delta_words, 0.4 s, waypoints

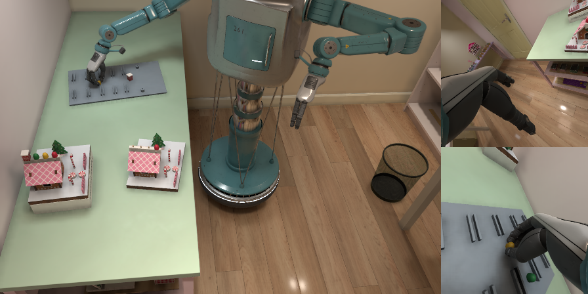R -498 1137 1440, 0 100 0, -62 0 -79, 9, tips 15 34 124, 24 58 125, 6 58 125. L 307 849 953, 0 100 0, 41 0 91, 96, tips 15 12 123, 21 -106 124, 4 -106 125. Base. Camera 1162, 4 73 68, 100 -6 0

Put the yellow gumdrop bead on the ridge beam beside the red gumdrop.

R up 28 tipaway 0 close 9t501507498i499495498m500498499 B500500500
